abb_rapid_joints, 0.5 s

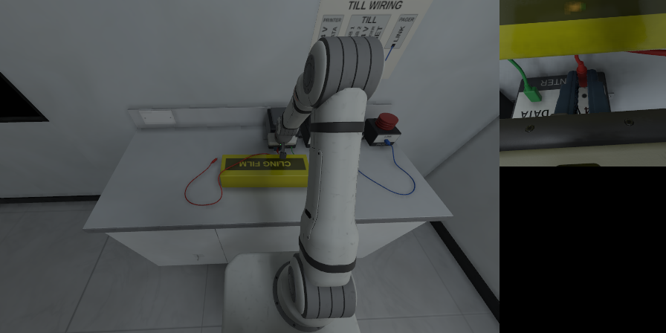R joints 0 31 115 1 9 -1, 629 1 847, 42 0 -91, 0 100 0, 10. Torso joints 440. Base. Head -1 50. Camera 1 148 1467, 64 -2 -77, -3 -100 0
MoveAbsJ [0.0,30.7,115.1,1.3,9.5,-1.5], vmax, fine, tool0;
g_MoveTo 10.1;
Set_torso [440.0];
Set_base [0.0,0.0,0.0];
Set_head [-1.4,50.1];

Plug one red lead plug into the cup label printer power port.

MoveAbsJ [0.2,31.9,113.0,1.5,9.9,-1.9], vmax, fine, tool0;
g_MoveTo 0.0;
